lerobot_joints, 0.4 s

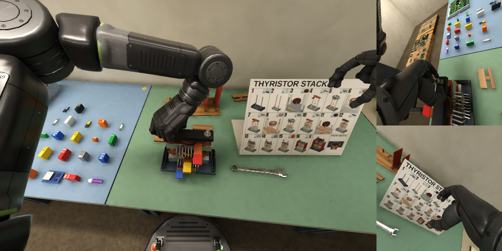R joints 109 87 -75 116 -94 84 -151, 405 -406 316, 0 0 -100, 100 0 0, 62, tips 15 8 124, 23 85 125, 6 85 126, -10 41 66, -21 39 59. L joints 114 7 -106 96 121 -111 -160, 359 50 202, 0 0 -100, 43 -90 0, 12, tips 17 -28 106, 17 -66 108, 7 -44 74, -10 -40 66, -22 -39 59. Torso joints 261. Base. Head 0 48. Camera 103 -3 564, 62 0 -79, 0 -100 0
{"right_j1.pos": 108.9, "right_j2.pos": 86.9, "right_j3.pos": -74.9, "right_j4.pos": 116.3, "right_j5.pos": -94.2, "right_j6.pos": 84.2, "right_j7.pos": -150.6, "right_grip.pos": 65, "right_thumb_x.pos": 14.7, "right_thumb_y.pos": 8.1, "right_thumb_z.pos": 124.5, "right_index_x.pos": 23.4, "right_index_y.pos": 85.2, "right_index_z.pos": 125.4, "right_middle_x.pos": 5.9, "right_middle_y.pos": 85.3, "right_middle_z.pos": 125.6, "right_ring_x.pos": -9.7, "right_ring_y.pos": 40.7, "right_ring_z.pos": 66.0, "right_little_x.pos": -21.5, "right_little_y.pos": 39.4, "right_little_z.pos": 59.1, "left_j1.pos": 113.9, "left_j2.pos": 6.7, "left_j3.pos": -105.6, "left_j4.pos": 95.8, "left_j5.pos": 121.2, "left_j6.pos": -110.6, "left_j7.pos": -160.2, "left_grip.pos": 12, "left_thumb_x.pos": 17.1, "left_thumb_y.pos": -27.8, "left_thumb_z.pos": 106.2, "left_index_x.pos": 17.4, "left_index_y.pos": -65.5, "left_index_z.pos": 107.5, "left_middle_x.pos": 6.5, "left_middle_y.pos": -43.7, "left_middle_z.pos": 73.8, "left_ring_x.pos": -9.6, "left_ring_y.pos": -40.3, "left_ring_z.pos": 65.5, "left_little_x.pos": -21.5, "left_little_y.pos": -39.2, "left_little_z.pos": 59.1, "t1.pos": 261.0, "forward.pos": 0.0, "left.pos": 0.0, "turn_left.pos": 0.0, "pan.pos": 0.0, "tilt.pos": 47.9}

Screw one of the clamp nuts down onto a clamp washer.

{"right_j1.pos": 108.9, "right_j2.pos": 86.8, "right_j3.pos": -74.9, "right_j4.pos": 116.3, "right_j5.pos": -94.1, "right_j6.pos": 84.2, "right_j7.pos": -150.6, "right_grip.pos": 65, "right_thumb_x.pos": 14.8, "right_thumb_y.pos": 8.2, "right_thumb_z.pos": 124.5, "right_index_x.pos": 23.4, "right_index_y.pos": 85.2, "right_index_z.pos": 125.5, "right_middle_x.pos": 5.9, "right_middle_y.pos": 85.2, "right_middle_z.pos": 125.6, "right_ring_x.pos": -9.8, "right_ring_y.pos": 40.7, "right_ring_z.pos": 65.4, "right_little_x.pos": -21.3, "right_little_y.pos": 39.4, "right_little_z.pos": 58.5, "left_j1.pos": 113.5, "left_j2.pos": 13.2, "left_j3.pos": -109.5, "left_j4.pos": 88.5, "left_j5.pos": 139.6, "left_j6.pos": -98.6, "left_j7.pos": -126.2, "left_grip.pos": 12, "left_thumb_x.pos": 17.0, "left_thumb_y.pos": -27.5, "left_thumb_z.pos": 106.2, "left_index_x.pos": 17.4, "left_index_y.pos": -65.4, "left_index_z.pos": 107.5, "left_middle_x.pos": 6.5, "left_middle_y.pos": -43.7, "left_middle_z.pos": 74.0, "left_ring_x.pos": -9.7, "left_ring_y.pos": -40.3, "left_ring_z.pos": 65.0, "left_little_x.pos": -20.9, "left_little_y.pos": -39.0, "left_little_z.pos": 58.3, "t1.pos": 260.9, "forward.pos": 0.0, "left.pos": -0.1, "turn_left.pos": 0.0, "pan.pos": 0.1, "tilt.pos": 48.0}
